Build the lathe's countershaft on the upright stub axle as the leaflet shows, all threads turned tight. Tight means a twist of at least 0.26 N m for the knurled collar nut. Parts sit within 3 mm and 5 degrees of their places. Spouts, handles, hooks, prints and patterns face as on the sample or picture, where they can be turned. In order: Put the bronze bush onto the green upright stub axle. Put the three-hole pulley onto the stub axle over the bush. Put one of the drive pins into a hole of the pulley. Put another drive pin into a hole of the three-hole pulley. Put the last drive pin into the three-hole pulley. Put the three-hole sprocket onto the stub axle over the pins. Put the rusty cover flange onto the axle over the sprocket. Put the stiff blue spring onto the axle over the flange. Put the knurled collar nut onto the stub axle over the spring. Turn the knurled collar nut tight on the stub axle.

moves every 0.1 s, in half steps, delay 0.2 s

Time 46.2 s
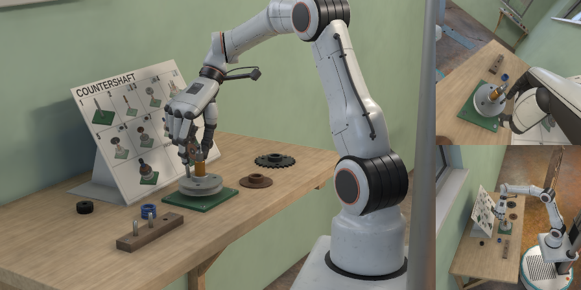C517 R484635670496600494437493423025t521534676i521601678m509561605r486556592l470556584e554542618

R503516499r500501501
Ri501499501
hold
hold
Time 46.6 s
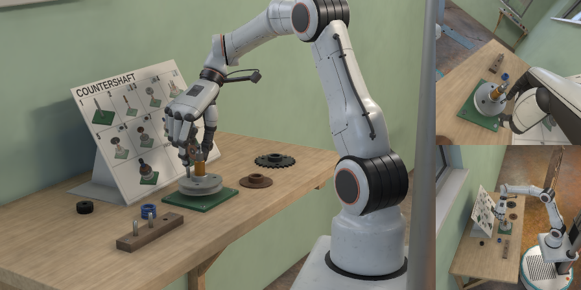C517 R484636671495600494437492423024t521534676i521598677m509561605r486557594l470556584e553543619

Ri501500501
R505510498
R507498498i500501501
R506472496504506495500i500502501
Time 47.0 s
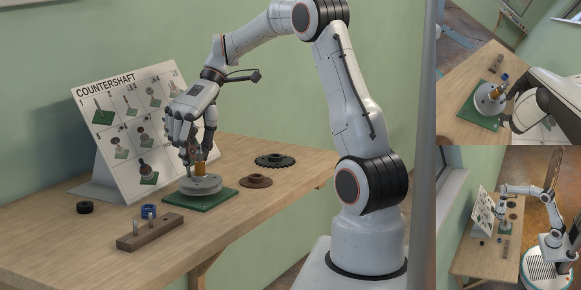C517 R484636671495600494437492423024t521534676i522598678m509561605r486557594l470556584e554542618

R501436492503518497500
R497410478503528499500i500500499
R502404458500534500500
R503426433500534500500
